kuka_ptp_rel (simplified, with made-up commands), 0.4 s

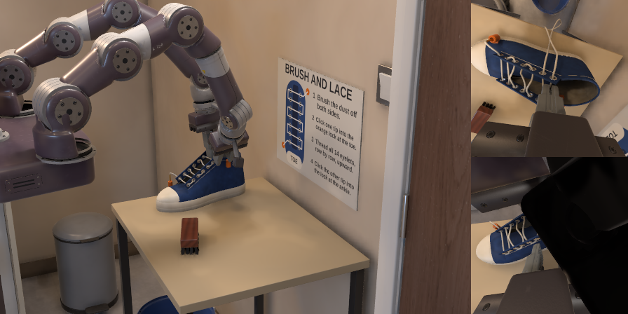R joints 2 55 3 97 76 41 -155, 534 -67 140, 20 63 -75, 98 -13 15, 26. L joints -21 58 -4 85 6 35 104, 534 -5 136, 8 -10 -99, 100 -2 8, 2. Torso joints 790. Base. Camera -353 -1557 782, 50 80 -35, 85 -53 -1

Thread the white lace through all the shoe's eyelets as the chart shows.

L: PTP_REL {A1 0.14, A2 0.09, A3 0.21, A4 -0.08, A5 3.71, A6 -0.67, A7 -3.06}
L: GRIP(0.1)
